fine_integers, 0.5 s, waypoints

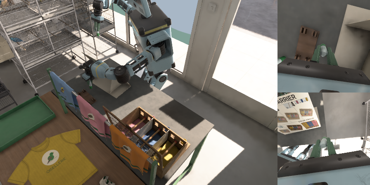R 396 -284 364, 22 16 -96, 58 -82 0, 21. L 551 106 108, 13 -18 -97, -85 -53 -1, 21. Base. Camera 515 1390 1242, -20 -67 -72, -96 29 0
39605,-28374,36415,-28891,-9159,-3906,2055,55140,10606,10837,26532,-14645,3091,2118,0,0,0

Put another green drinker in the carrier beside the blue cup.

39598,-28348,36404,-28896,-9160,-3902,1672,48523,26150,18075,28610,-10618,3336,1741,3,-14,-2
